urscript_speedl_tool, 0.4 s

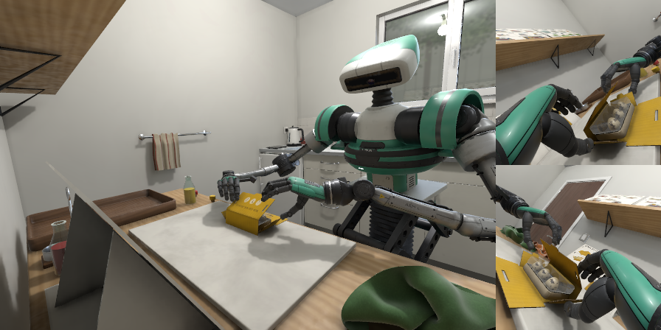R -55 250 747, 8 60 -79, 7 -80 -60, 50, tips 15 14 124, 21 79 125, 4 79 125, -12 80 122, -28 82 109. L 65 222 622, -73 66 18, 64 75 -16, 57, tips 15 -11 125, 21 -82 126, 4 -83 125, -12 -85 122, -28 -87 109. Base. Camera 1162, -1 16 99, 100 5 0

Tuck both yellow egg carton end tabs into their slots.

speedl(in_tool([0.000, 0.000, 0.000, 0.00, 0.00, 0.00]), a=5) # right
rq_move(123) # right
set_thumb([0.000, 0.000, 0.000]) # right
set_index([0.000, 0.000, 0.000]) # right
set_middle([0.000, 0.000, 0.000]) # right
set_ring([0.000, 0.000, 0.000]) # right
set_little([0.000, 0.000, 0.000]) # right
speedl(in_tool([0.013, 0.023, 0.045, 0.05, 0.00, 0.01]), a=5) # left
rq_move(94) # left
set_thumb([0.000, -0.003, -0.001]) # left
set_index([0.000, 0.000, 0.000]) # left
set_middle([0.000, 0.000, 0.000]) # left
set_ring([0.000, 0.000, 0.000]) # left
set_little([0.000, 0.000, 0.000]) # left
set_base([0.000, 0.000, 0.000])
